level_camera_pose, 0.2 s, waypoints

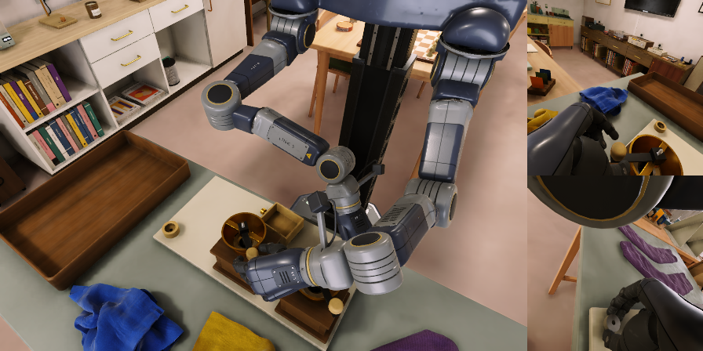R 199 689 387, 0 100 0, 45 0 -90, 18, tips 15 32 123, 23 65 125, 6 65 124, -10 40 63, -21 39 57. L -41 542 307, -36 67 65, 87 -1 49, 19, tips 15 -23 124, 15 -71 125, 6 -43 74, -10 -40 66, -22 -40 59. Base. Camera 1515, -3 73 69, 100 4 0
R550672347500600500545500410018t500500500i500500500m500500500r500500500l500500500 L490636327464567565587499549019t500500500i500500500m500500500r500500500l500500500 B500500500

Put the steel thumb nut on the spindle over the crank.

R550672347500600499545499410003t501510497i499492498m499493499r500500498l501501498
